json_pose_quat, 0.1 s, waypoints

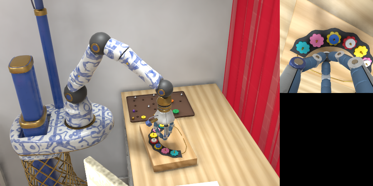R 456 -246 953, 1 1 -100, -3 100 1, 9, tips 0 -9 147, 10 7 148, -14 7 147. Base. Camera 245 -1366 1871, 8 85 -52, 99 -12 -4
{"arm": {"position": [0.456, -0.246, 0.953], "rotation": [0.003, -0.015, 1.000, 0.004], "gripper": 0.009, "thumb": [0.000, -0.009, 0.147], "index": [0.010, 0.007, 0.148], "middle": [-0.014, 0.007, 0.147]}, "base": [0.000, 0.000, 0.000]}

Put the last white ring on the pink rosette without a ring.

{"arm": {"position": [0.454, -0.274, 0.953], "rotation": [0.002, -0.010, 1.000, 0.004], "gripper": 0.000, "thumb": [0.000, -0.002, 0.143], "index": [0.000, 0.000, 0.142], "middle": [-0.003, 0.002, 0.142]}}
